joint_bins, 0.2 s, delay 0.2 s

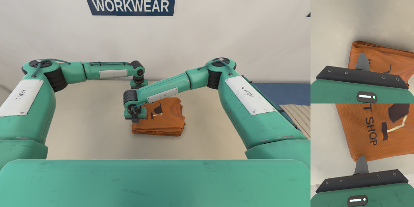R joints 86 3 -106 104 -97 76 -78, 416 101 123, -1 -1 -100, 1 -100 1, 0. L joints 87 25 -104 85 89 -74 61, 639 102 126, 0 0 -100, 1 -100 0, 0. Torso joints 701. Base. Head 0 53. Camera 131 1 683, 60 0 -80, 0 -100 0

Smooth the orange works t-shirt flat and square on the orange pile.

128 128 128 128 128 128 128 0 128 127 128 127 128 128 128 1 128 128 128 128 128 128
